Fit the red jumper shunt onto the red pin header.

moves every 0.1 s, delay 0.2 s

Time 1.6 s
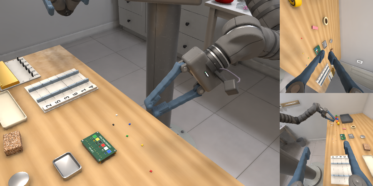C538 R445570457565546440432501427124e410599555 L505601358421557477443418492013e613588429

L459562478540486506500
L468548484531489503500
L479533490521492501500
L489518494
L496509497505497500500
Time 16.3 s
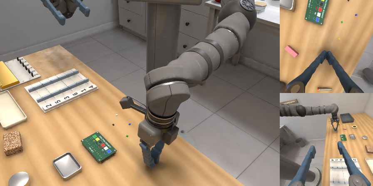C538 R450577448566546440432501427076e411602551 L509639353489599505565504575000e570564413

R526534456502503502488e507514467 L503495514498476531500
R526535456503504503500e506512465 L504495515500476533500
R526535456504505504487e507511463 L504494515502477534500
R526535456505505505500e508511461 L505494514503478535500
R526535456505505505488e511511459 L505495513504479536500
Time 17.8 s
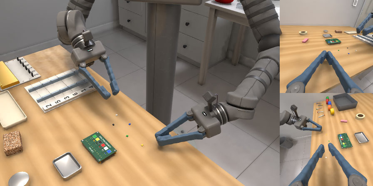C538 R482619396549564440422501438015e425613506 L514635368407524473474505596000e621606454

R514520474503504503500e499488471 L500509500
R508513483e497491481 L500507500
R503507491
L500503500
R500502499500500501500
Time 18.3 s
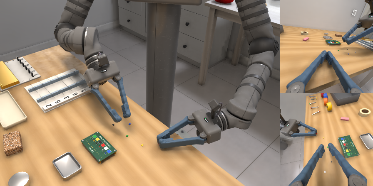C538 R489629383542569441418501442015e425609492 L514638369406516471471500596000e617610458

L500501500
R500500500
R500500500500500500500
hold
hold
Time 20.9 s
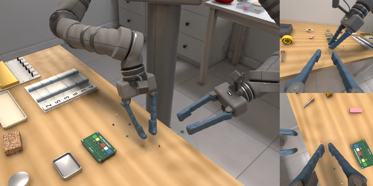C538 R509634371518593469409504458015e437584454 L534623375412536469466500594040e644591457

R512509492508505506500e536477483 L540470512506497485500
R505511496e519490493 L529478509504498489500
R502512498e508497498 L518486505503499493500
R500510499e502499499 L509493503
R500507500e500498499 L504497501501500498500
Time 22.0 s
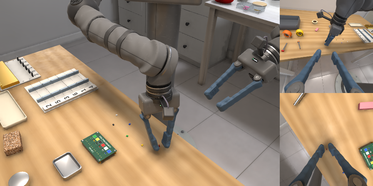C538 R516640367506598484405500467015e458568440 L552610380424558469462500593040e662563457

hold
R500502500500502500500
R501503501500504500500e500498499
R501505501e500497499
R501505500e500495498
R500504500e500495498
R500503500e499495498
R500503500e499496498
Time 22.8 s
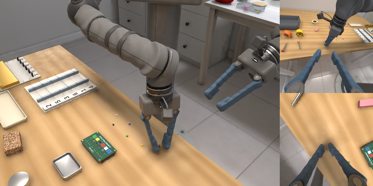C538 R516641367505598483404500471015e458567440 L552610380424558469462500593040e662563457

R500503500e499496499
R500503500
hold
hold
hold
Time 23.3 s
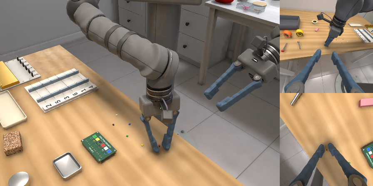C538 R517642367505598483404500471015e458565439 L552610380424558469462500593040e662563457

hold
hold
hold
R500502500500500500493
R500502500500500500493
R500502500500500500493
hold
R500501500500500500495
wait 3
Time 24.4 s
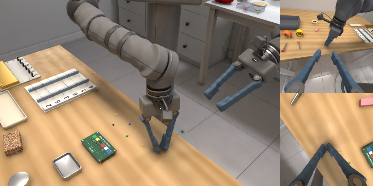C538 R517642367505599484404500471006e458565439 L552610380424558469462500593040e662563457

hold
hold
R500500499
R500498499
R499493500
R499485500
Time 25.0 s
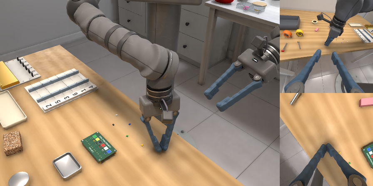C538 R517642367505599484404500471001e458565439 L552610380424558469462500593040e662563457

R494479500500499500500
R486477499500496500500
R470481498500492500500
R453487497501487500500
R437493497501483500500
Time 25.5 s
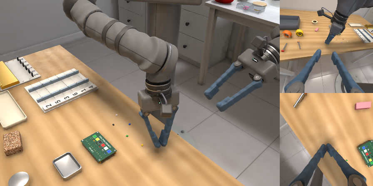C538 R515637367505598483405500469001e455562438 L552610380424557469462500593040e662563457

R427498497501480500500
R425499497500480500500
R428500497500481499500
R441501498500484499500
R457503498500489500500
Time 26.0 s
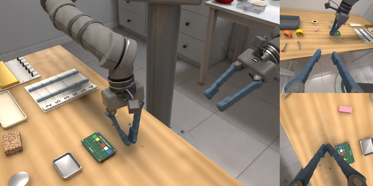C538 R491634365508599485414500449001e437559442 L552610380424557469462500593040e662563457

R475505499500493500500
R488508499
R495508500
R498507500
R500504500
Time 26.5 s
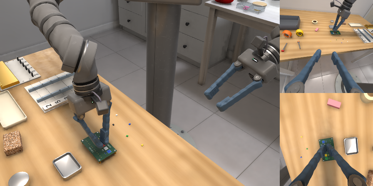C538 R475635364511598487423500436001e428558446 L552610380424558469462500593040e662563457

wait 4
R500500500
hold
hold
hold
R501501500
hold
R501502500
hold
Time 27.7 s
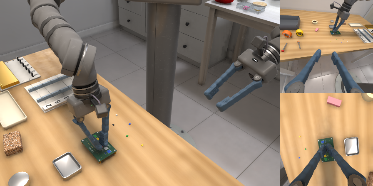C538 R474637364511598487423500436001e428559446 L552610380424558469462500593040e662563457

R500502500
R500502500
R500503500
R500503500
R500503500
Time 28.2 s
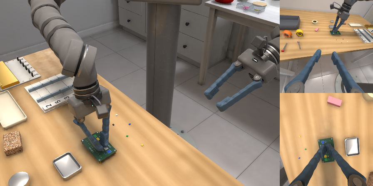C538 R475637364511598487423500436001e428559446 L552610380424558469462500593040e662563457

R500504500
R500505500
R500506500
R500500500
hold
hold
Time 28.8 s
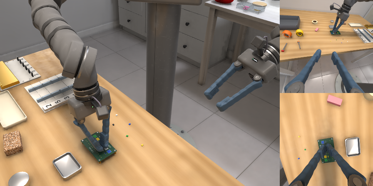C538 R475638365511598487423500436001e429560446 L552610380424558469462500593040e662563457

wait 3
R500500500
R501502500
R501503500
R501505500
R500506500
R500506500
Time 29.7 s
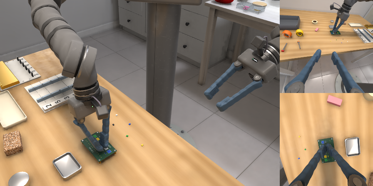C538 R475638365511598487423500436001e428560446 L552610380424558469462500593040e662563457

hold
hold
R501501500
R501500500500500500510
R501499500500500500508
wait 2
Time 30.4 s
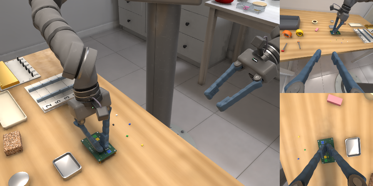C538 R475639365511599487423500436001e429560446 L552610380424558469462500593040e662563457

hold
hold
hold
R499498500
R499495500
R499488500
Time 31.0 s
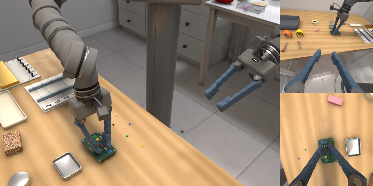C538 R475638365511598487423500436014e429560446 L552610380424558469462500593040e662563457

R499482501499500499526
R497479503496498496500
R493478507493496492500
R487479511488493486500
R483479515484491481500
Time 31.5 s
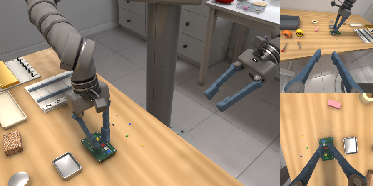C538 R474633365513598485424500435023e426558446 L552610380424557469462500593040e662563457

R479478517480490478500
R478478518479490477500
R478479517479491479500
R480482515480492481500
R485486511485494486500
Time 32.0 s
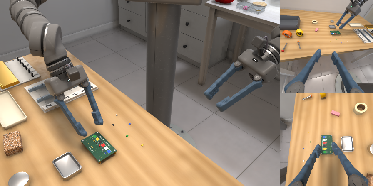C538 R467624371540585467433503426040e405564465 L552610380424557469462500593040e662563457

R490491507490496491500
R495495503494498495500
hold
hold
hold
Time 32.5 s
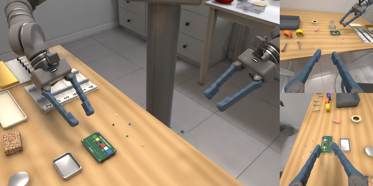C538 R462620375555571456438499421040e396570480 L552610380424557469462500593040e662563457

hold
hold
hold
hold
hold
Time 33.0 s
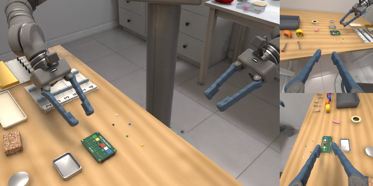C538 R462620375555571456438499421040e395570481 L552610380424558469462500593040e662563457

hold
hold
hold
hold
hold
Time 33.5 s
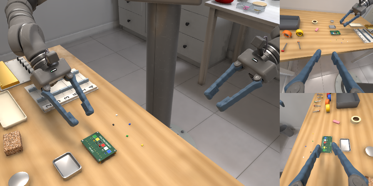C538 R462620375555571456438499421040e395570481 L552610380424558469462500593040e662563457

done
